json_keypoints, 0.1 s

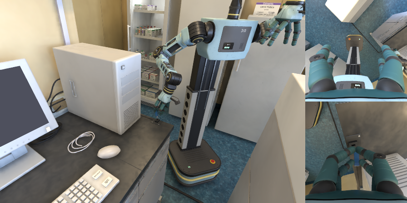R 189 -470 77, -5 -30 -95, 62 -76 20, 0, tips 19 -8 130, 19 6 130, -19 15 132, -19 -12 131. L 410 -39 513, 0 0 -100, 0 -100 0, 112, tips 19 66 131, 19 -66 131, -19 -66 131, -19 66 131. Camera 949 -759 612, -82 27 -50, 28 96 5
{"right": {"points": [195.0, -434.6, 191.8, 183.1, -462.6, 75.3, 195.5, -477.8, 79.4], "thumb": [18.6, -7.7, 130.5], "index": [18.6, 5.5, 130.3], "middle": [-18.6, 14.6, 131.7], "ring": [-18.6, -11.6, 131.2]}, "left": {"points": [410.3, -39.5, 633.2, 410.1, -105.2, 513.1, 410.1, 26.5, 513.3], "thumb": [18.6, 66.1, 131.0], "index": [18.6, -66.1, 131.0], "middle": [-18.6, -66.1, 131.0], "ring": [-18.6, 66.1, 131.0]}}

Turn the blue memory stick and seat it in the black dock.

{"right": {"points": [195.2, -435.2, 188.3, 182.6, -462.8, 71.8, 195.0, -478.0, 75.8], "thumb": [18.6, -6.3, 130.2], "index": [18.6, 1.6, 129.4], "middle": [-18.6, 7.4, 128.7], "ring": [-18.6, -5.3, 128.9]}, "left": {"points": [410.3, -39.6, 633.2, 410.2, -105.4, 513.1, 410.2, 26.3, 513.2]}}
